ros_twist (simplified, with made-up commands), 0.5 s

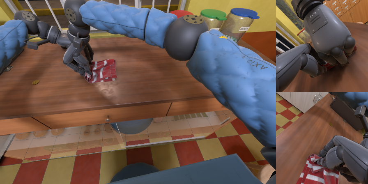R 558 141 950, -2 -23 -97, 17 96 -23, 0, tips 15 34 124, 24 49 124, 6 50 125, -13 48 122. L 642 136 951, -2 -23 -97, -5 97 -23, 0, tips 17 -35 124, 24 -51 125, 6 -48 124, -13 -48 121. Camera 166 -13 1268, 61 -12 -78, -18 -98 0

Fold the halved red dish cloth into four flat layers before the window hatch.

right_twist: {linear: {x: 0.001, y: -0.001, z: 0.001}, angular: {x: 0.00, y: 0.00, z: 0.00}}
right_gripper: {position: 0.029}
right_thumb: {thumb_x: -0.008, thumb_y: -0.103, thumb_z: 0.035}
right_index: {index_x: 0.008, index_y: 0.083, index_z: 0.022}
right_middle: {middle_x: 0.000, middle_y: 0.067, middle_z: 0.013}
right_ring: {ring_x: -0.005, ring_y: 0.047, ring_z: 0.003}
left_twist: {linear: {x: 0.000, y: 0.000, z: 0.000}, angular: {x: 0.00, y: 0.00, z: 0.00}}
left_gripper: {position: 0.029}
left_thumb: {thumb_x: -0.009, thumb_y: 0.098, thumb_z: 0.033}
left_index: {index_x: 0.008, index_y: -0.084, index_z: 0.022}
left_middle: {middle_x: 0.000, middle_y: -0.069, middle_z: 0.012}
left_ring: {ring_x: -0.004, ring_y: -0.050, ring_z: 0.000}
